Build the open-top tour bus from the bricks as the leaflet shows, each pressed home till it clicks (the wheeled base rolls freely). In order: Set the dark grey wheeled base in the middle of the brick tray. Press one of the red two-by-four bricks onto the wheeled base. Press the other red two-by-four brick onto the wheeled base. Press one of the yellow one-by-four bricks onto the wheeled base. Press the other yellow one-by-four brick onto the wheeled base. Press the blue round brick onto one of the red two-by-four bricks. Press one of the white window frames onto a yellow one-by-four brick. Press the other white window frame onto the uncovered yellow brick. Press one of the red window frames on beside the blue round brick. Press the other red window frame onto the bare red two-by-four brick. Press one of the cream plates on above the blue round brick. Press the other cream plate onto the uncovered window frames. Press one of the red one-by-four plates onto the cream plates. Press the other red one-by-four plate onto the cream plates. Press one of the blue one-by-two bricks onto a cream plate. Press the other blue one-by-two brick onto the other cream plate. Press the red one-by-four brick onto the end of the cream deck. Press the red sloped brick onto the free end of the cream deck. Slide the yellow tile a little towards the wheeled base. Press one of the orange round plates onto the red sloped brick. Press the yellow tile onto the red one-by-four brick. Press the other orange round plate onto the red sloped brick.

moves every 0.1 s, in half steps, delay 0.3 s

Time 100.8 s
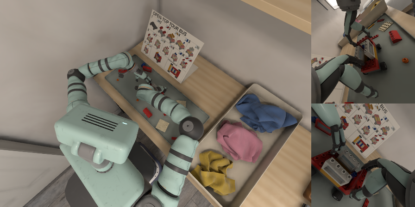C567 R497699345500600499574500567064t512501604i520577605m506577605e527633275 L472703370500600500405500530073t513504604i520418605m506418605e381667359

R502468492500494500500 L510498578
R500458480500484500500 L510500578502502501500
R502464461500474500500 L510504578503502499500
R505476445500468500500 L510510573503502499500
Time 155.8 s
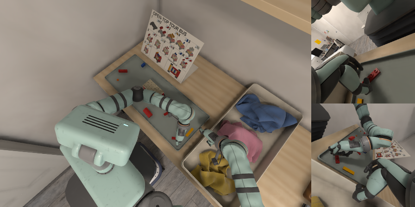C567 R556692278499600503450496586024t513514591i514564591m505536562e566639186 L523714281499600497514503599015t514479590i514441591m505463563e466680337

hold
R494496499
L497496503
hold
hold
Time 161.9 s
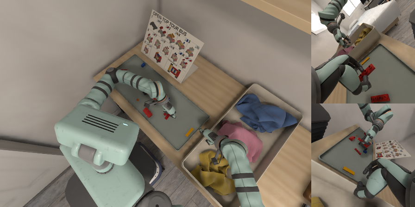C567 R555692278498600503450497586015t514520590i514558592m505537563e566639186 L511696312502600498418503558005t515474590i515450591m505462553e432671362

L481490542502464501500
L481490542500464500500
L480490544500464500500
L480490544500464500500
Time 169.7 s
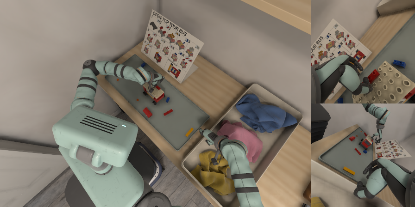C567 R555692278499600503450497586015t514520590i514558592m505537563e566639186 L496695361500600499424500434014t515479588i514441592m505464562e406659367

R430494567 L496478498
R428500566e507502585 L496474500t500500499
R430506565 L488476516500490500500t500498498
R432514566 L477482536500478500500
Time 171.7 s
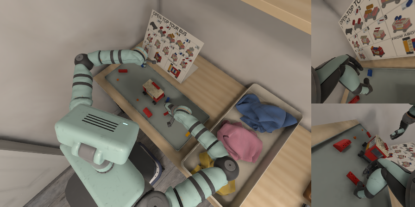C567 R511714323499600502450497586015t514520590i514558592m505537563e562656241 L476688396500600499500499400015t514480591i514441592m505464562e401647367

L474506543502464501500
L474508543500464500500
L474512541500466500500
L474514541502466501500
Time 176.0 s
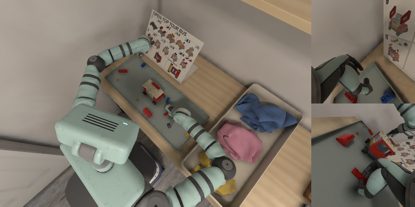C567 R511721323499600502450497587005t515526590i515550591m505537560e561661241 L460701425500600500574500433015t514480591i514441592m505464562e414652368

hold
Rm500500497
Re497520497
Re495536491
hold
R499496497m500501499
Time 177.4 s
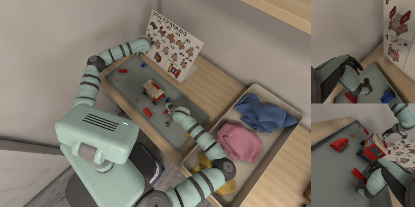C567 R511715324499600502456497590006t515526590i515550591m505538553e561662240 L460701425500600500574500433015t514480591i514441592m505464562e414652368

R478454519501538498500
R475456521500538500500
R472460522502538501500
R471464524502538501500
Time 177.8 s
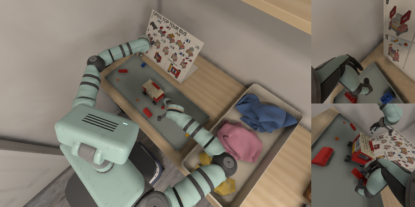C567 R508704326499600502482498598006t515526590i515550591m505538553e560654245 L460701425500600500574500433015t514480591i514441592m505464562e414652368

R470466528500538500500
R467470529500536500500
R464474530501536498500
R463476532501538498500
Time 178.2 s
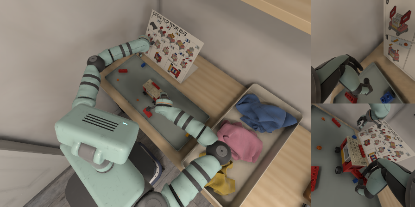C567 R502695333500600502514498599006t515526590i515550591m505538553e554647255 L460701425500600500574500433015t514480591i514441592m505464562e414652368

R463480533502538501500
R463486533502538501500
R463494532500536500500e423474542
R463500532500536500500
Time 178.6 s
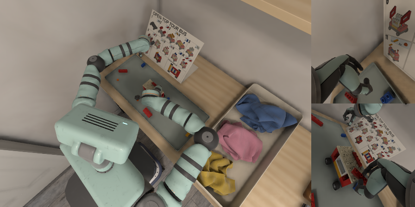C567 R494690340501600502541498591006t515526590i515550591m505538553e541639267 L460701425500600500574500433015t514480591i514441592m505464562e414652368

R468508527503534499500
R479518517503530499500
R490516508502520501500
hold
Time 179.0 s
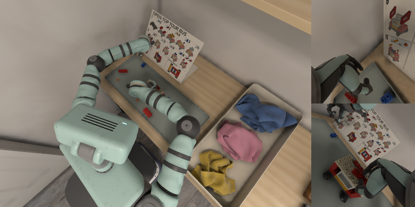C567 R487689347502600501563498578006t515526590i515550591m505538553e525634276 L460701425500600500574500433015t514480591i514441592m505464562e414652368

hold
R500496496
hold
Lt500501501i500499502m500500501
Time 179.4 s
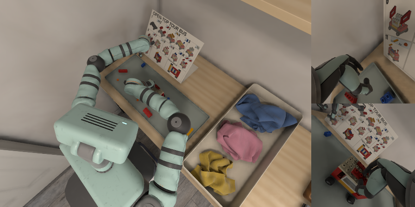C567 R484693351502600502574497567006t515526590i515550591m505538553e517635280 L460701425500600500574500433015t514480591i514441592m505464562e414652368

Lt501506507i500492509m499499511
Lt501517513i502481513m499490529
Lt502525511i505474509m499464539
Lt500523505i505482504m501453530
Lt498514501i504491501m501458514
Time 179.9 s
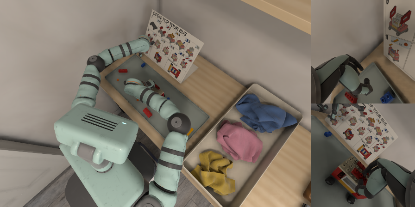C567 R484693350502600502574497568006t515526590i515550591m505538553e517635280 L460701425500600500574500433016t514480592i514440593m505464563e414652368

Li502497500m501476502
Lt498503499i501497499
hold
Lt500499500i501500500m500500499
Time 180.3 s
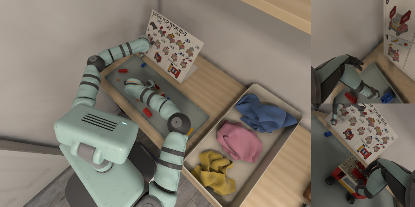C567 R484693350502600502574497568006t515526590i515550591m505538553e517635280 L460701425500600500574500433078t514507604i519413605m505421606e414652368

R502498496 Lt500490501i500509501m500506500
R503502497501500503500 Lt500485501i500515501m500512500
R503506497502498505500 Lt500485501i500514501m500513501
R502510496 Lt500487500i500512500m500512500
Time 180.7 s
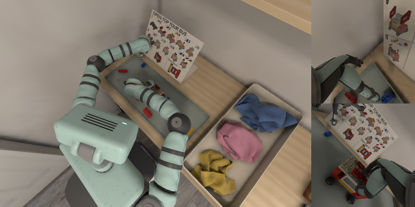C567 R484693350502600502574497568006t515526590i515550591m505538553e517635280 L460701425500600500574500433081t513510603i520411604m505411605e414652368

R499510497 Lt500487500i500512500m500512500
R499504497 Lt500487500i500511500m500512500
R499502497 Lt500495500i500510500m500512500
R500502496 Lt500497500i500505500m500505500
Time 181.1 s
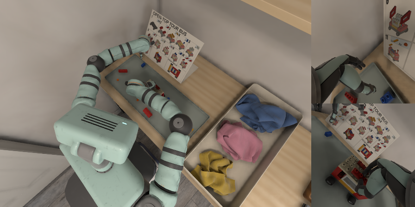C567 R485694351499600503573498568006t515526590i515550591m505538553e518636279 L460701425500600500574500433058t513495605i520426606m505423605e414652368

R500500496 Lt500497500i500504500m500505500
hold
Lt500497499i500503499m500503499
Lt500498500i500501500m500501500
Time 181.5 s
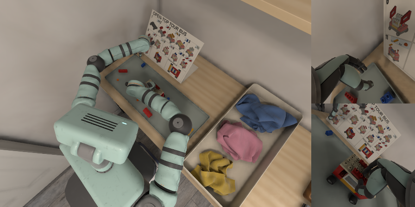C567 R484696351499600503573499568006t515526590i515550591m505538553e518637279 L460701425500600500574500433032t513483605i520439606m505438605e414652368

hold
Li500499500
hold
Rt500505498i501495498
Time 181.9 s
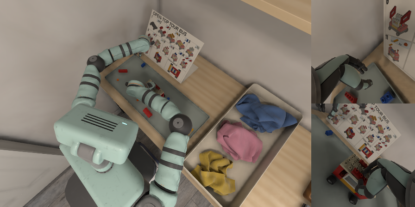C567 R484696350499600503573499568006t515526590i515550591m505538553e518637279 L460701425500600500574500433025t513480604i520443605m505441605e414652368

R499500497t500501500i500499500
Rt500499500i500501500
Rt500498500i500502500
R502498496t500497500i500503500
R502496496t500497500
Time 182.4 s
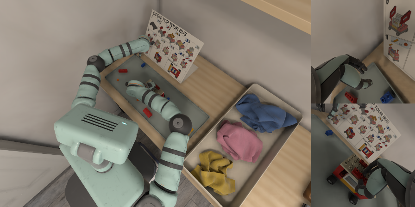C567 R484696351499600503573499568006t515525590i515550591m505538553e518638279 L460701425500600500574500433025t513479605i520442605m505441605e414652368

R501494498t500495500i499508500m500499502
Rt499497500i498509501m500500505
R499492497m500499506
R500488496i500502500m500500505
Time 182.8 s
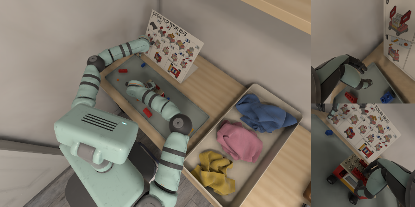C567 R484696350499600503573499568009t515523590i515552591m505538553e518638279 L460701425500600500574500433025t513479605i520442605m505441605e414652368

R498484495t500501500i500499500m500500504
R492482490498500499500m500500503
R488482483496500498500
R485488480
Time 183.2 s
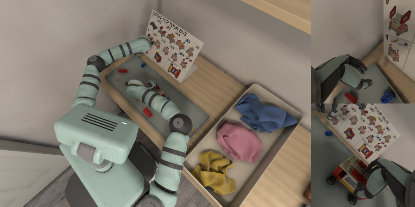C567 R484695351499600503573499568016t514520590i514560592m505537559e518637279 L460701425500600500574500433025t513479605i520442605m505441605e414652368

R486494483497502501500
R492496490
R498498495498500499500
R500498496
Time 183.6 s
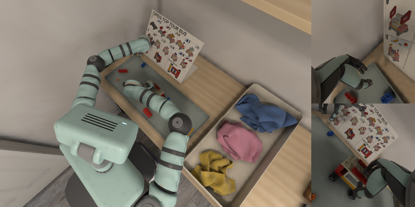C567 R482693348500600501573499568015t514520590i514559591m505537562e517634279 L460701425500600500574500433025t513479605i520442605m505441605e414652368

hold
hold
R499500497
R499504497
R501508498
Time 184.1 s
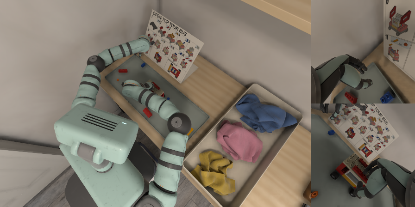C567 R481693347500600500573500568015t514520590i514559591m505537562e517634279 L460701425500600500574500433025t513479605i520442605m505441605e414652368

R502508496
R500510496
R499512497
R499512497
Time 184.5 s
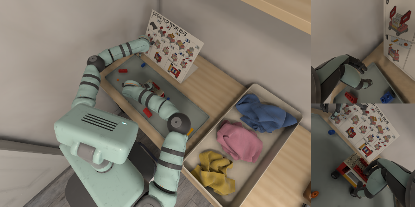C567 R481694347500600500573500568014t514520590i514558591m505537562e516634280 L460701425500600500574500433025t513479605i520442605m505441605e414652368

R499512497i499502502
R497512497i499502503
Ri499502504
R498510495i499503505
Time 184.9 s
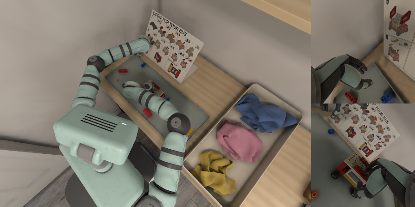C567 R481695347501600500573499568014t514520590i514558589m505537562e516635280 L460701425500600500574500433025t513479605i520442605m505441605e414652368

hold
Ri499503506
L502496496
R497506497i499504506 L513496486
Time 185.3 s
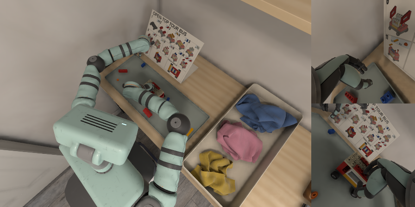C567 R481695347501600501573499568014t514521590i515558589m505537562e516636280 L460701425500600500574500433025t513479605i520442605m505441605e414652368

R497502497i499504506 L527498471
R498494495 L533506462
R500486496 L532516464
R501482498i499504503 L524526472498498499500
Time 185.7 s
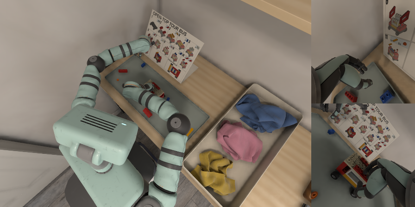C567 R481695347501600501573499568014t514521590i514558591m505537562e516635280 L461701424500600500574500433025t513479605i520442605m505441605e415652368

R501476498i499502501 L516530481
R507466494502496501500i500498497 L508520488
R517456492502490501500i501497496 L502506492
R541462492500486500500
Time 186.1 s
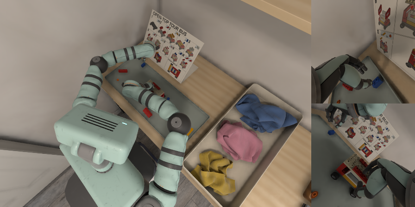C567 R481693347500600500573500568016t514521590i513561596m505537562e517634279 L467705417500600500574500433025t513479605i520442605m505441605e418654368

R568476492500484500500
R579500492500484500500
R579520492500482500500
R570538491500482500500
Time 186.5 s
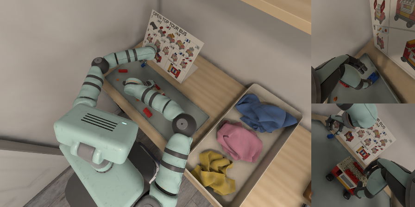C567 R484686347500600501570500572015t514520590i514559593m505537562e523630276 L468708416500600500575500433025t513479605i520442605m505441605e419655368

R561552491500484500500
R550564492500484500500
R538570493500482500500
R522564495500484500500 L499496497
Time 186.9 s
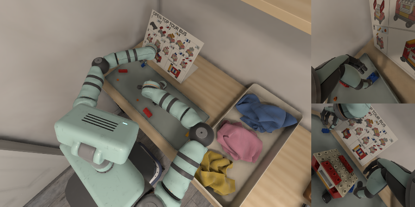C567 R503689345500600501558500581015t514521590i514559592m505537562e538636269 L469708416500600499575500433025t513479605i520442605m505441605e419656368

R511550496500488500500
R502528496500492500500
hold
R499498497
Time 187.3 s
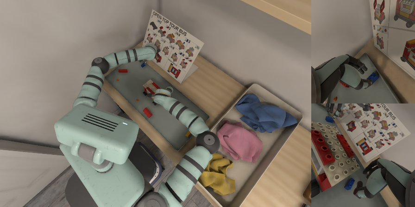C567 R511704344500600500548500588015t514521590i514559592m505537562e545648264 L469708416500600499575500433025t513479605i520442605m505441605e419656368

hold
hold
L499510497
L499526497502502501500
L499528497
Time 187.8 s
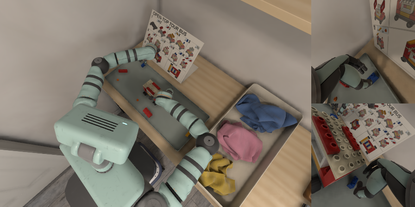C567 R511708344500600500545500590015t514521590i514559592m505537562e546651264 L468708416500600499575500433025t513479605i520442605m505441605e419655368

L499520497
L499510497
hold
hold
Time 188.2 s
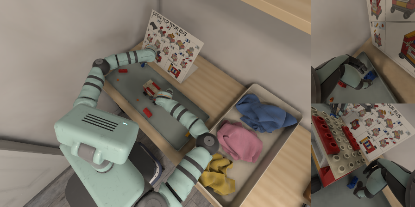C567 R511708344500600500545500590015t514521590i514559592m505537562e546651264 L468713416500600500574500433025t513479605i520442605m505441605e419658367

L500496496t500498500i500501500m500502500
Lt500494500i500504500m500505500
Lm500505500
L499496497t500495500i500504500m500505500
Lt500495500i500504500m500505500
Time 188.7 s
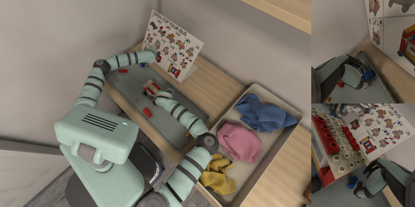C567 R511708344500600500545500590015t514521590i514559592m505537562e546651264 L468715416500600500574500433025t513479605i520442605m505442605e419659367

Lt500495500i500504500m500506500
Lt500500499i500504500m500501499
Lt500494498i500502499m500503498
L500492496t501488496i499503498m500505497
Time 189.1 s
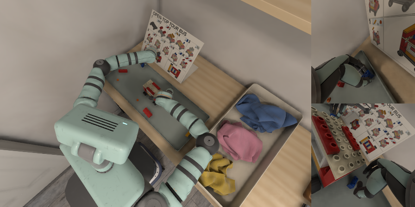C567 R511708344500600500545500590015t514521590i514559592m505537562e546651264 L468715416500600500574500433014t513473605i520447605m505447606e419659367

L500486496500502500500t501483494i499505498m500507497
L500476496500512500500
L499470493500522500500i499506498
L500468491501530498500i499507498m499508497
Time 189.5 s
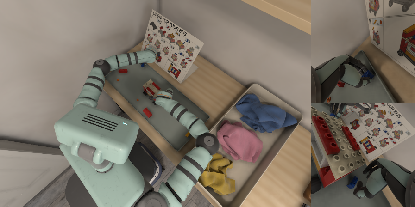C567 R511708344500600500545500590015t514521590i514559592m505537562e546651264 L468715416500600500574500433012t513473605i520448605m505448605e419659367

L501468489500536500500t501487496
L501468487500538500500
L502470486500538500500
L506472483500538500500
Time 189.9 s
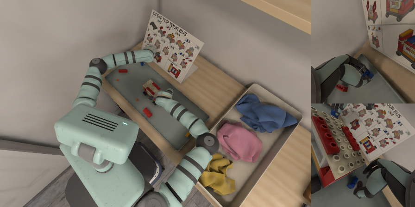C567 R511708344500600500545500590015t514521590i514559592m505537562e546651264 L468710415500600500563500422011t513471604i520448605m506448605e414656368

L505474480500536500500
L505474480498536499500
L505474480498538499500
L504476478500538500500
